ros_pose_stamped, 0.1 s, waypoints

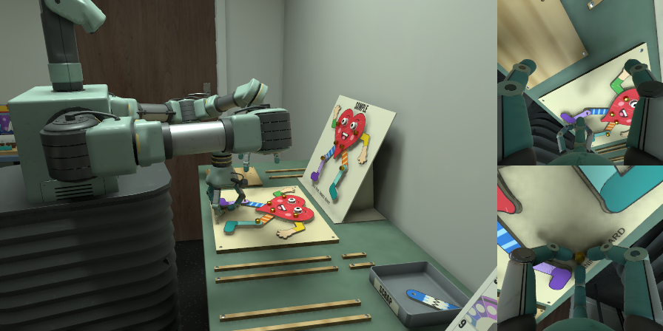R 386 45 6, 0 0 -100, -99 10 0, 26, tips 0 -21 132, 18 10 133, -18 10 133. L 554 211 96, 0 0 -100, 98 -21 0, 142, tips 0 79 146, 68 -39 147, -68 -39 147. Base. Camera 118 -885 477, 33 89 -32, 94 -35 0
right_pose: {position: {x: 0.3860, y: 0.0451, z: 0.0057}, orientation: {x: 0.670, y: -0.742, z: -0.003, w: 0.000}}
right_gripper: {position: 0.0257}
right_thumb: {thumb_x: 0.0000, thumb_y: -0.0214, thumb_z: 0.1325}
right_index: {index_x: 0.0182, index_y: 0.0100, index_z: 0.1328}
right_middle: {middle_x: -0.0177, middle_y: 0.0101, middle_z: 0.1328}
left_pose: {position: {x: 0.5545, y: 0.2108, z: 0.0955}, orientation: {x: 0.778, y: 0.628, z: 0.001, w: 0.000}}
left_gripper: {position: 0.1418}
left_thumb: {thumb_x: 0.0000, thumb_y: 0.0791, thumb_z: 0.1464}
left_index: {index_x: 0.0683, index_y: -0.0394, index_z: 0.1467}
left_middle: {middle_x: -0.0683, middle_y: -0.0391, middle_z: 0.1466}
base: {forward: 0.0000, left: 0.0000, turn_left: 0.000}

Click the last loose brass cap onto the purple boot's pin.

right_pose: {position: {x: 0.3858, y: 0.0451, z: 0.0062}, orientation: {x: 0.670, y: -0.742, z: -0.004, w: 0.003}}
right_gripper: {position: 0.0179}
right_thumb: {thumb_x: 0.0000, thumb_y: -0.0154, thumb_z: 0.1325}
right_index: {index_x: 0.0132, index_y: 0.0080, index_z: 0.1328}
right_middle: {middle_x: -0.0127, middle_y: 0.0071, middle_z: 0.1328}
left_pose: {position: {x: 0.5541, y: 0.2104, z: 0.0962}, orientation: {x: 0.777, y: 0.629, z: 0.003, w: 0.000}}
left_gripper: {position: 0.1414}
left_thumb: {thumb_x: 0.0000, thumb_y: 0.0790, thumb_z: 0.1464}
left_index: {index_x: 0.0685, index_y: -0.0390, index_z: 0.1465}
left_middle: {middle_x: -0.0683, middle_y: -0.0394, middle_z: 0.1471}
base: {forward: -0.0002, left: 0.0000, turn_left: 0.000}
